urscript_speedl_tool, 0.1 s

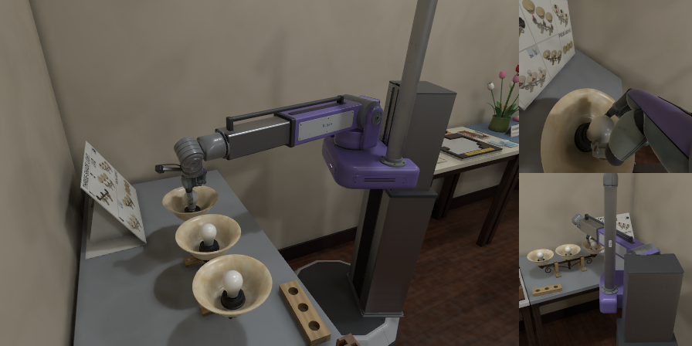R -220 536 905, 0 100 0, -15 0 99, 20, tips 15 18 122, 15 75 123, 7 33 71, -8 28 64, -17 31 57. Base. Camera 726, 1 44 90, 100 -1 0

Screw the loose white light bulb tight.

speedl(in_tool([0.000, 0.000, 0.000, 0.00, 0.00, -0.03]), a=5)
rq_move(241)
set_thumb([-0.004, -0.055, 0.021])
set_index([-0.004, 0.057, 0.015])
set_middle([0.000, 0.000, 0.000])
set_ring([0.000, 0.000, 0.000])
set_little([0.000, 0.000, 0.000])
set_base([0.000, 0.000, 0.00])
